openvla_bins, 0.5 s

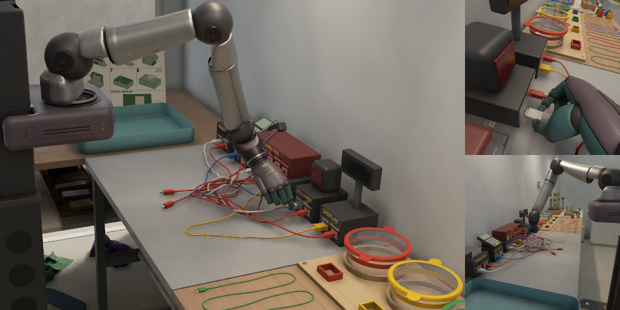R 150 131 1808, 39 80 47, 33 35 -87, 5, tips 15 33 124, 16 61 125, 6 45 63, -11 43 56, -22 42 51. Base. Camera 799, 4 -93 -36

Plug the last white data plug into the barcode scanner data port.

131 126 131 133 142 139 0 130 145 118 132 111 117 128 128 128 128 128 128 128 128 128 128 128 128
